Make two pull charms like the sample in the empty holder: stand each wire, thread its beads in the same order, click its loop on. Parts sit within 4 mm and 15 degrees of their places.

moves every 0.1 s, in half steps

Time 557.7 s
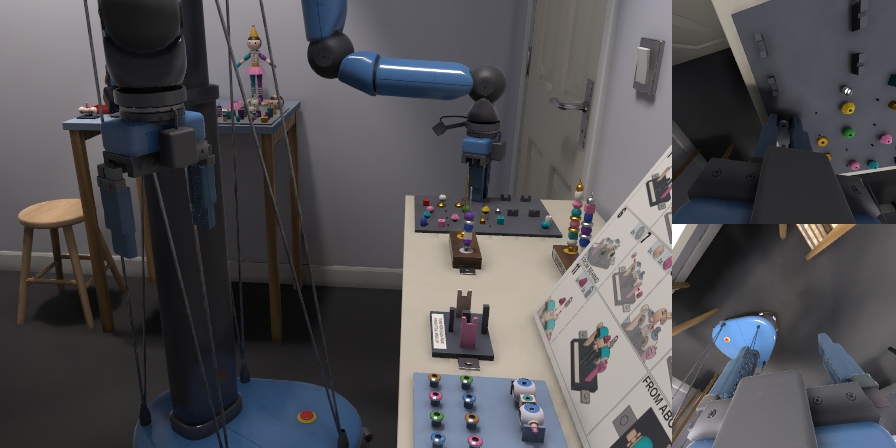C521 R456564406500600500438500422094e432529478 L578601548501600500446500416016e502530572

hold
hold
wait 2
L497478496
L497458490
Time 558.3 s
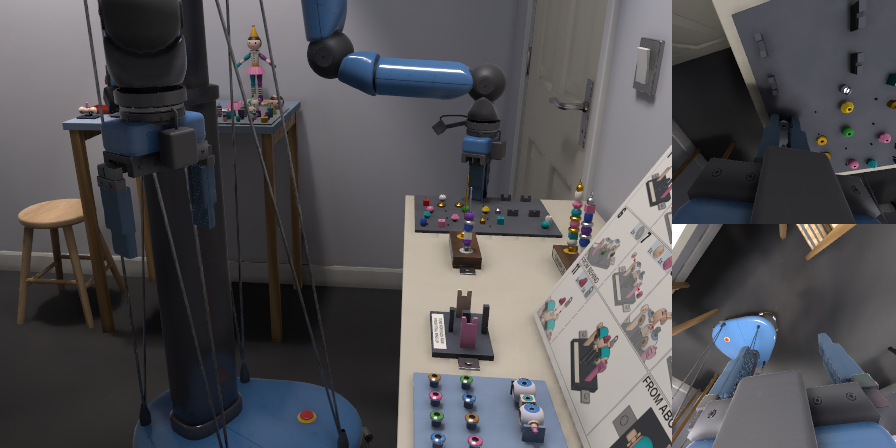C521 R456564406500600500438500422094e432529478 L578599547501600500446500416015e502530572

L492454471
L484458446
L478454426
L474450415
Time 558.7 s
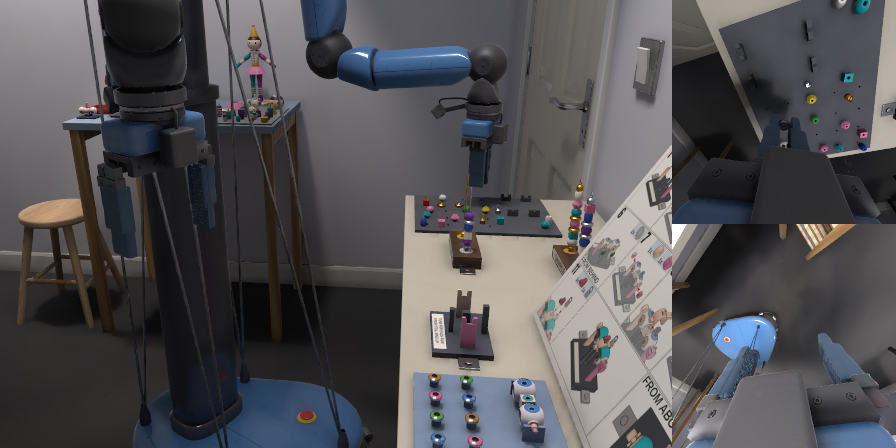C521 R456564406500600500438500422094e432529478 L575591539501600500446501416015e502530571

L473448411
L473448411498500502500
L473446411
L475448409
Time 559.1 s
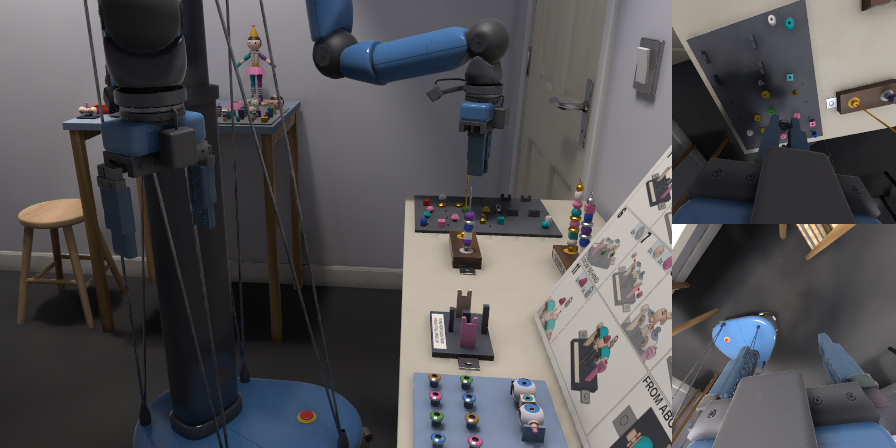C521 R456564406500600500438500422094e432529478 L569578517501600500446500416015e506529566

L473452409
L473456407
L473462405
L470472401
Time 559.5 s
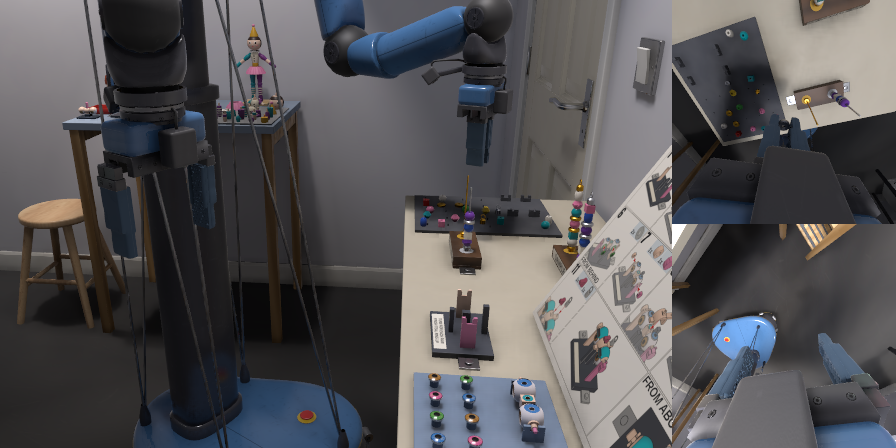C521 R456564406500600500438500422094e432529478 L563568496501600500446500416015e512527555

L470484401
L473490405
L477496422
L482500446
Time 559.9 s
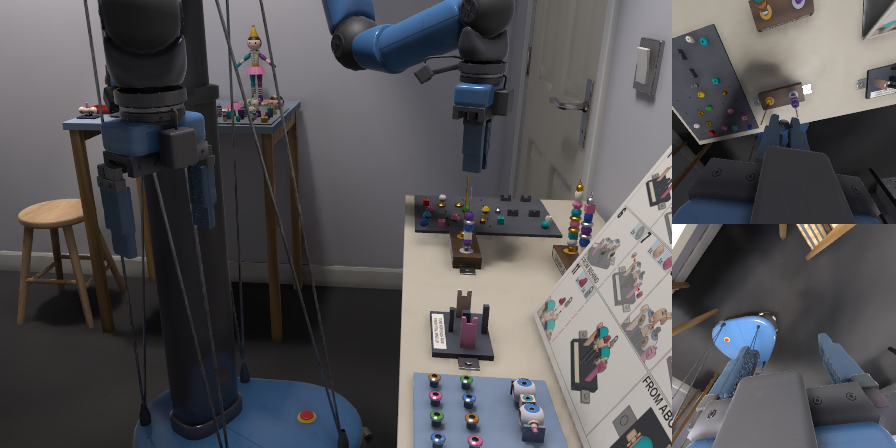C521 R456564406500600500438500422094e432529478 L557565478500600500446500416015e515522542

L490500473
hold
hold
hold
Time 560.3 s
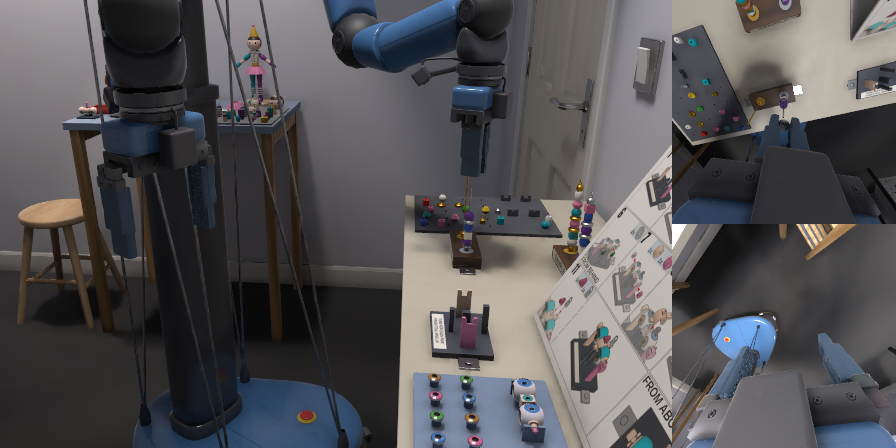C521 R456564406500600500438500422094e432529478 L555566472500600500446500416015e515521540

L500500500
hold
L500504500
L500510500
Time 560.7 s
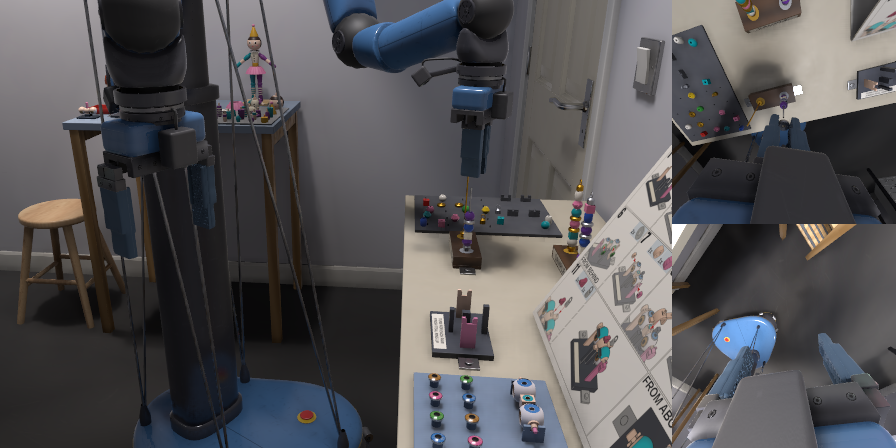C521 R456564406500600500438500422094e432529478 L556566472500600500446500416015e515521540

L500516502
L500518502
L500518500
L500518500
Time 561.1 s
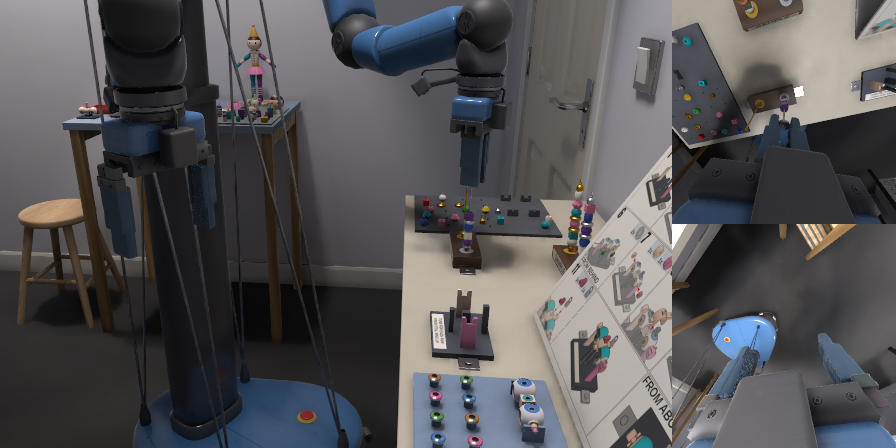C521 R456564406500600500438500422094e432529478 L556570473500600500446500416015e515522541

L500524500
L500536500
L500540500
L500536500
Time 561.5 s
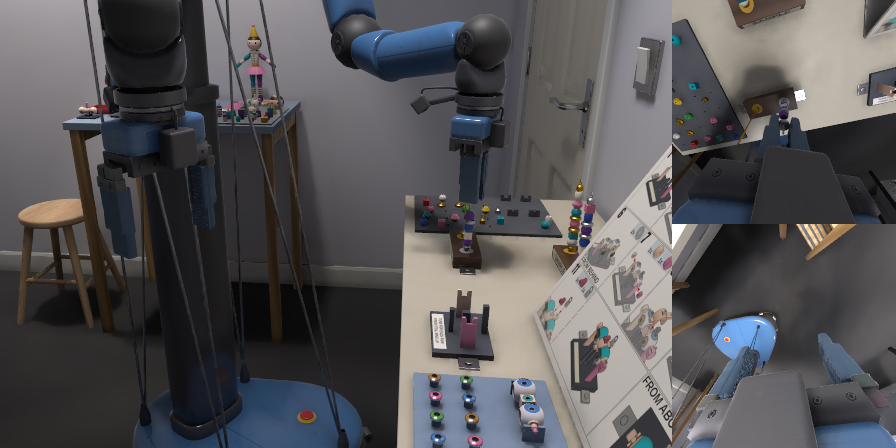C521 R456564406500600500438500422094e432529478 L556576472500600500446500416015e515522541

L500524500500500500510
L498510500
hold
hold
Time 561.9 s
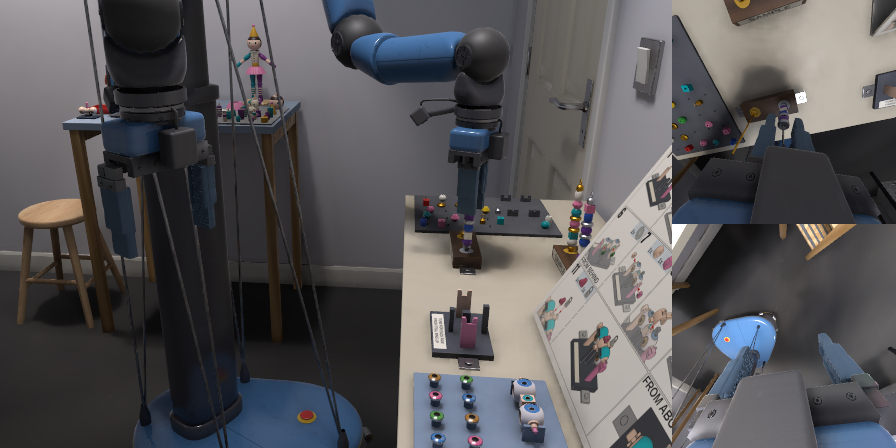C521 R456564406500600500438500422094e432529478 L555580472500600500446500416025e515522541

hold
hold
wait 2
L500476500
L500450502500498500496
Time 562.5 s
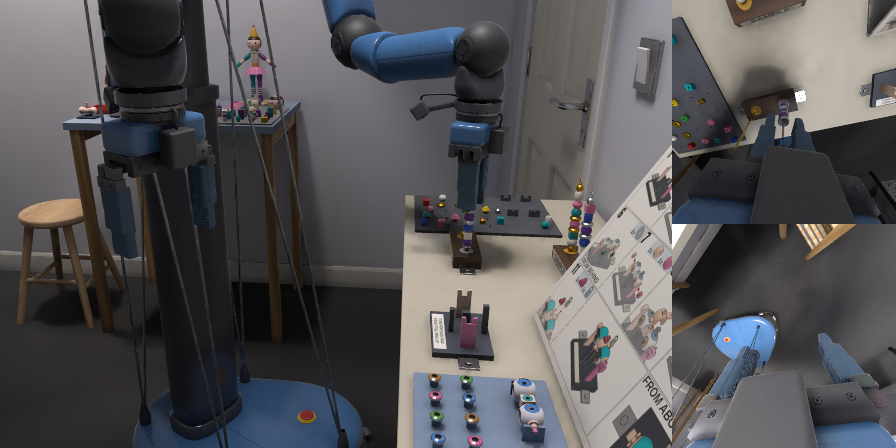C521 R456564406500600500438500422094e432529478 L556577472500600500446500416025e515522541

L497438510500494500500
L493440525500490500500
L485464549500480500500
L477494570502466502500
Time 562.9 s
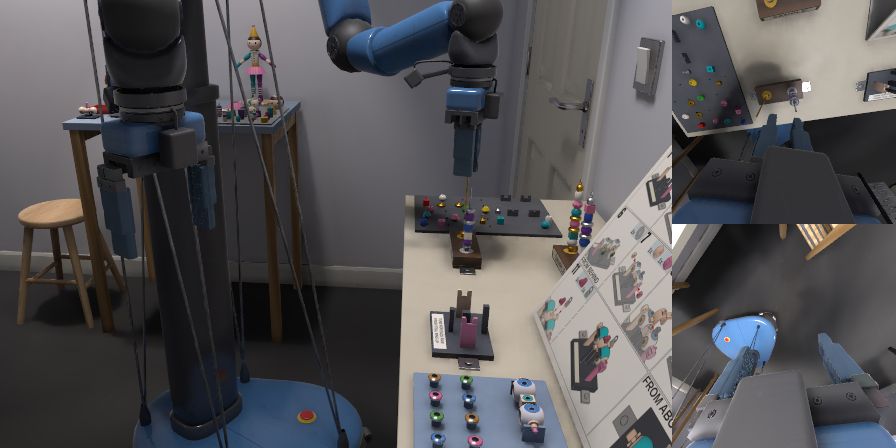C521 R456564406500600500438500422094e432529478 L554567478500600499454500411021e513524545

L475522584502456502500
L474542588500452500500
L473558584500450500500
L476570576500450500500
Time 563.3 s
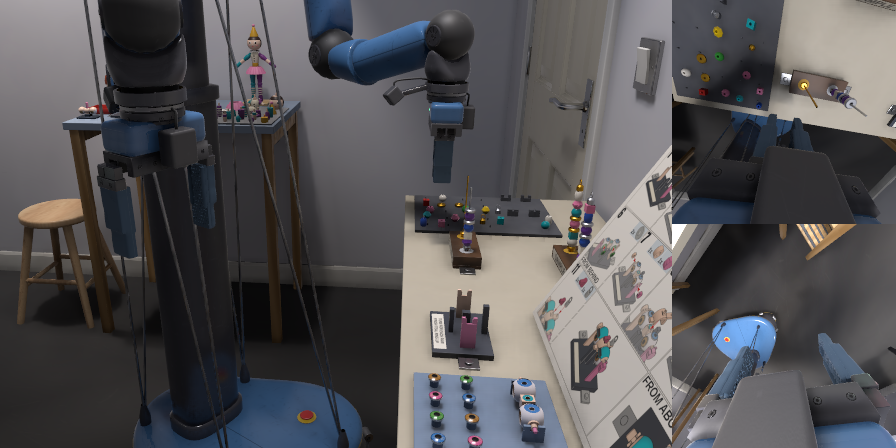C521 R456564406500600500438500422094e432529478 L548577499500600500493500400021e504529562

L479578568500452500500
L482578559502458500500
L485568540502470500500
L491552523500482500500
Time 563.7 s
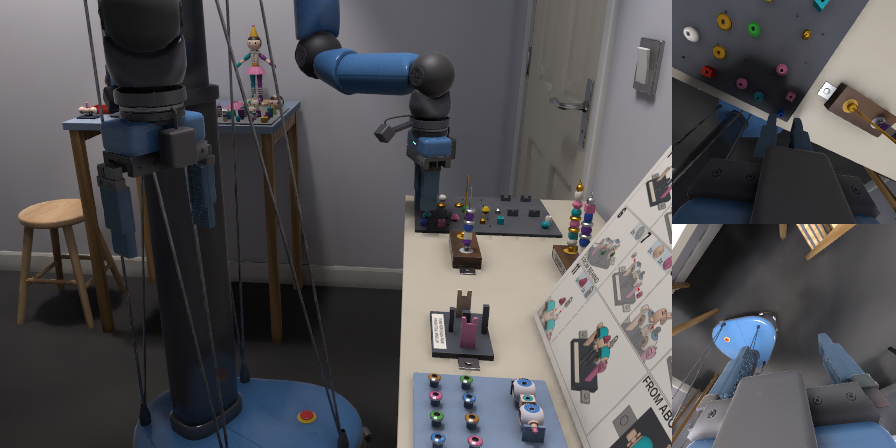C521 R456564406500600500438500422094e432529478 L544593510500600500520500402021e496530573

L497526510
hold
hold
L500500498
hold
